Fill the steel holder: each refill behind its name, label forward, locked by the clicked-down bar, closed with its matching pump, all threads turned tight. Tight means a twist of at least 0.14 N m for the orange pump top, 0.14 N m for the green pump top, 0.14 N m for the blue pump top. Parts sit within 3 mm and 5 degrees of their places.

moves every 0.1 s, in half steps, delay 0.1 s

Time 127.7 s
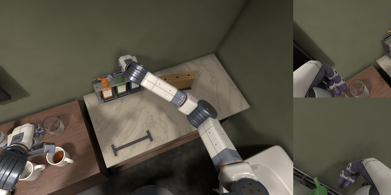C563 R491705388496599515470485594043t515517625i523576625m506576626r490540566l479539560e573688326 L423676298508599511537507408024t515473624i521434626m504434625r487433621l472431610e396657198

R477494500496492499500
R479496500496494499500
R480504498496494499500
R484512499496494499500
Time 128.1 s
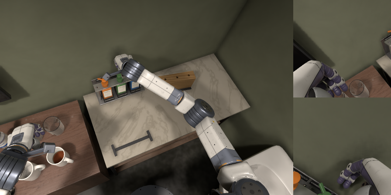C563 R486704388497599512465488593044t515517625i523576625m506576626r490540566l479539560e569686327 L423676298508599511537507408024t515473624i521434626m504434625r487433621l472431610e396657198

R490534499
R496556501
R498568499
R500562500
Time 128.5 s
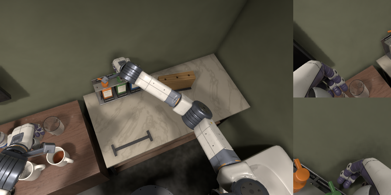C563 R484714388497599510463489592044t515517625i523576625m506576626r490540566l479539560e567690325 L423676298508599511537507408024t515473624i521434626m504434625r487433621l472431610e396657198

R500548500e508516494
R500532500
R500514500
hold
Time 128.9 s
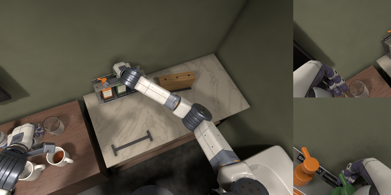C563 R484721388497599510463489592044t515517625i523576625m506576626r490540566l479539560e568692324 L423676298508599511537507408024t515473624i521434626m504434625r487433621l472431610e396657198

hold
Rt500507500i500496501m500495500
Ri500496501m500494500
Rt500507500i500495500
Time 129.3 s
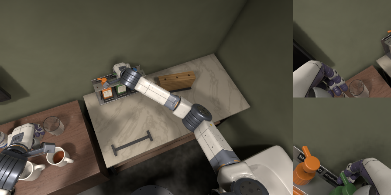C563 R484721388497599510463489592039t515520625i523574626m506574626r490540566l479539560e568693324 L423676298508599511537507408024t515473624i521434626m504434625r487433621l472431610e396657198

Rt500505500i500493500m500494500
Rt500501500i500493500m500494500
Ri500494500m500499500
Rt500500499i500495499m500500499
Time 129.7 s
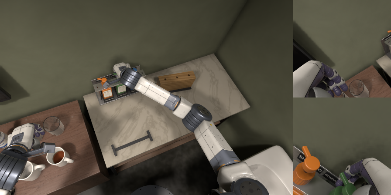C563 R484721388497599510463489592029t515523625i524567626m506568626r490540566l479539560e568693324 L423676298508599511537507408024t515473624i521434626m504434625r487433621l472431610e396657198

Rt501512498i500495499m500495498r500500499l500500499
Rt502520495i499492498m500490497r500500497l500500497
Rt502521495m500490497l501500497
Ri498491497r500500497
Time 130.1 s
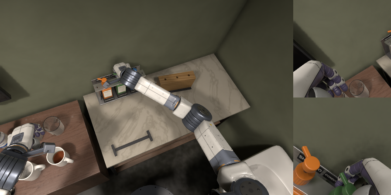C563 R484721388497599510463489592027t515525625i524566626m506568626r490540564l478539558e568693324 L423676298508599511537507408024t515473624i521434626m504434625r487433621l472431610e396657198

R500500500500508500500t501519495r500500497l501501498
R499500502500520500500l501500498
R499500502500538500500r500500497l500500498
R498500501500550500500t503519495r500500497l500500498
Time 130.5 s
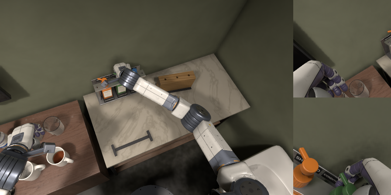C563 R484721388497599510471489595026t514525624i524566625m506568626r490540561l479540555e567692324 L423676298508599511537507408024t515473624i521434626m504434625r487433621l472431610e396657198

R499500502500556500500t504521494i499490497m500489496l500500498
R499500502500558500500t506524493i499489497m499487495r500501497l500501498
R499500502500556500500t507526492i498488497m499486495l500501498
R500500500500554500500t508526492e439466488
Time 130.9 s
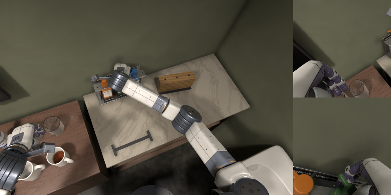C563 R484721388501599510509490599026t511526624i524565625m506568626r490540558l479540553e557691321 L423676298508599511537507408024t515473624i521434626m504434625r487433621l472431610e396657198

R500500500501550498500t509526492r499501499l500501499e446452492
R502502501501546498500t511526491m499485494l500501499e450446494
R502500501501538498500
R502500501500528500500r500502499e465464490
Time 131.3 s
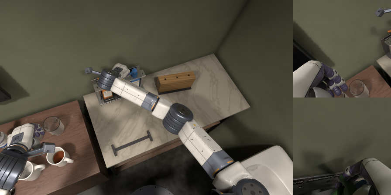C563 R484721388505599510540489591025t511526624i524563625m506568626r490541557l478542551e545682319 L423676298508599511537507408024t515473624i521434626m504434625r487433621l472431610e396657198

R504500499500518500500
Rt511525492m499483493
hold
hold
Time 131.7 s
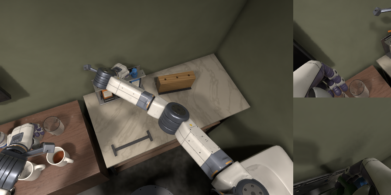C563 R484721389505599509549489587024t511526624i524563625m507569626r490543556l478542551e540677318 L422676299508599511537507408024t515473624i521434626m504434625r487433621l472431610e396657198

Rt507514497i499495499m499491497
R504500499t501501500i500499500m500499500
Rt500498500i500502500m500502500e501492502
R504500499t500497500i500504500m500504500
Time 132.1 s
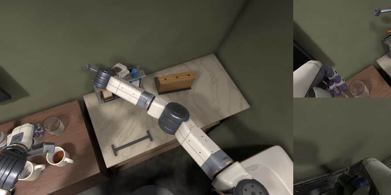C563 R484721389506599509549489587026t511525624i524563626m507570626r490543556l478542551e540677318 L423676299508599511537507408024t515473624i521434626m504434625r487433621l472431610e396657198

Rt501492499i500512499m500508499r500499502l500499501
Rt503492500i500513499r500497503l501498503
Rt504494500i499510500m500503500r500498506l500499504
Rt503498501i499503501m499500500r500500504l500500504
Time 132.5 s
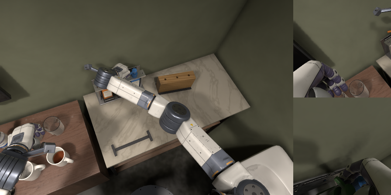C563 R485721389506599509550489586044t513517624i525575625m507577626r490541558l478540553e541676318 L423676298508599511537507408024t515473624i521434626m504434625r487433621l472431610e396657198

Rt501501501r500500503l500499503
Rt500502500i500498500r500500502l500500502
Rr500500502l500500502
Rm500499500r500500502l501500502
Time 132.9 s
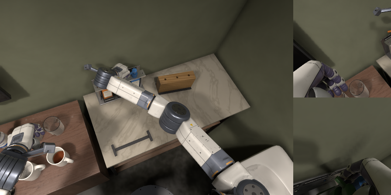C563 R484721389506599509549489586044t515517625i524576626m506577626r490541563l478540557e541676318 L423676298508599511537507408024t515473624i521434626m504434625r487433621l472431610e396657198

Rr500500502
Rr500500502
Rr500500502l500500501 Lt500503501i500495501m500498501
Rl500499501 Lt499514502i501483502m500489502r501510494l501504499
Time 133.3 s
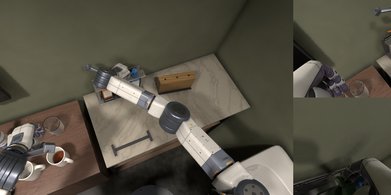C563 R484721389506599509549489586042t515518624i524576625m506576626r490541565l479540559e540676318 L423676298508599511537507408025t515473624i521433626m504433625r487433621l472431610e396657198

Rr500499501 Lt500528501i502472501m501475502r502525476l505520489
Lt500533499i502471499m502469501r502526459l507530472
Lt500527497i502476497m502471498r502515455l505525456
Lt500515497r501504471l501510462
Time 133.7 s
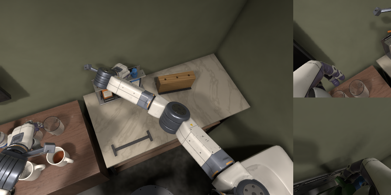C563 R484721389506599509549489586042t515518624i524576625m506576626r490540566l479539559e540676318 L423676298508599511537507408082t515502625i523403627m505406628r490460590l478457591e396657198

Lr500499485l500501480
Lr500500495l500499493
R500498500 Lt500496501i500504501m500504500r500499497l501500497
R500490500 L504502507499500502500t500489501i500512500m500512500
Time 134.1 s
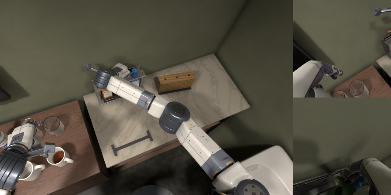C563 R484721389506599509549489586042t515518624i524576625m506576626r490540566l479539559e540676318 L423676298508599511537507408096t515512623i524396625m506394625r490460567l479462561e396657198

R500478500e507486506 L511506520499502504500t500487501
R500456500e509466513 L522514540498504506500t500487500m500512500
R504438501500498500500e517454520 L531518557498504508500t500489500i500508499m500512500
R518438495501490502500e554472535 L534520560497504510500t500487500i500513500m500512500
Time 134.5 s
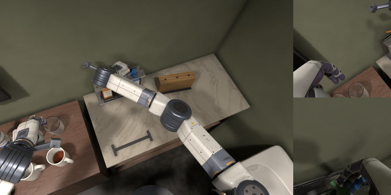C563 R484715388506599509549489586042t515518624i524576625m506576626r490540566l479539559e541674320 L425678304505599510536508407074t515497624i523408625m506408625r490460566l479461560e395658203

R538454484503482505500 L532518555497504510500t500487500i500513500m501512500
R554466478502476507500 L530516548497504510500t500496500i500501500m500501500
R564466473504470507500 L531514551497504510500t501484498i500506500m500508499r500500498l500499498
R576468468505462510500 L532518555497506510500t500498500i500504500m500504500r500500499l500499500
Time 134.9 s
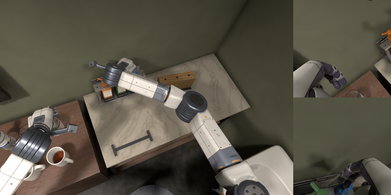C563 R492705386501599512538489592043t515518624i524576625m506576626r490540566l479539559e557671327 L431681314499600508532508406052t515486624i523419625m506419625r490460566l479461559e396660218

R588466463507456512500 L534520562497506510500t500498500i500505500
R602464459506450514500 L540524570497506512500t500492499i500506499m500505499l500500501
R612458454508446515500 L546524578498506514500t500502500i500501500m500501500r500500501
R619454450508442515500 L547528583497508516500i500499500
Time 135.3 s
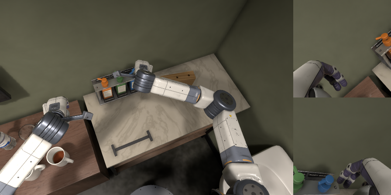C563 R509698378488598516510485598043t515518624i524576625m506576626r490540566l479539559e587675331 L438685327492600506528508404036t515477624i523426625m506426625r490460565l479461559e400661234

R621454450510440515500 L547526583498508514500e546498591
R620454452509440517500 L547528583496506513500m500499500
R619454452509440517500 L547526583496506513500
R619456452508440517500 L547528581496508513500
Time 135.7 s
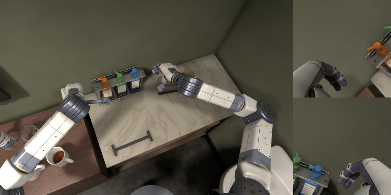C563 R532689368472595515472477593043t515518624i524576625m506576626r490540566l479539559e625674321 L447691344483598503523507403043t515482624i523424625m506425625r490460566l479461559e409662252

R616456453508440515500 L545526580498508514500
R607456456508446515500 L542528577498506514500
R592458463508452515500 L541524575498506514500
R574466474506462514500 L540526576498506514500e570496560
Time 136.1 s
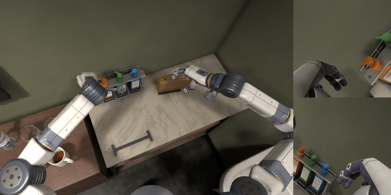C563 R553681358459591507442469575043t515518624i524576625m506576626r490540566l479539559e654663297 L456696360474596502517506402043t515482624i523424625m506424625r490460566l479461559e421662267

R553476484505474510500 L543526579499508512500e576494560
R531486494502484507500 L543530579497508512500
R513494500 L542532577497506512500
L531544557499504510500
